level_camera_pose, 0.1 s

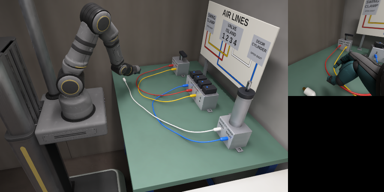R -65 584 1064, -18 76 63, 92 -9 37, 18, tips 13 18 105, 13 60 105, 6 37 63. Base. Camera 655, 0 58 82, 100 0 0
R484646516482576563592491537018t500500500i500500500m500500500 B500500500

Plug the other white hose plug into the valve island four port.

R473651522480569570596498529018
